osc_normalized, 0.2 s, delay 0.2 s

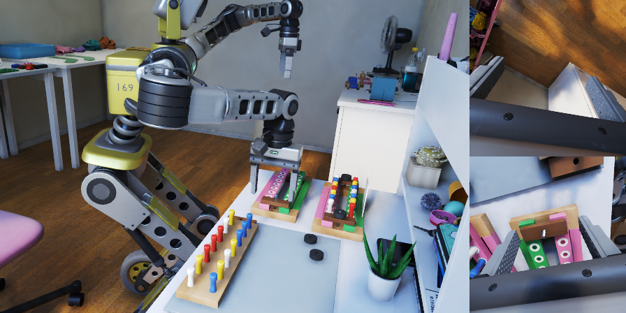R 327 -333 67, 0 0 -100, -94 35 0, 79. L 416 209 272, 0 0 -100, 0 100 0, 110. Base. Camera 199 -1128 448, 4 94 -35, 100 -2 5

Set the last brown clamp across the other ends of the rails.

[-0.158, -0.094, -0.025, 0.003, -0.004, 0.023, -0.44, 0.000, 0.000, 0.000, 0.000, 0.000, 0.000, -1.00, 0.000, 0.000, 0.000]
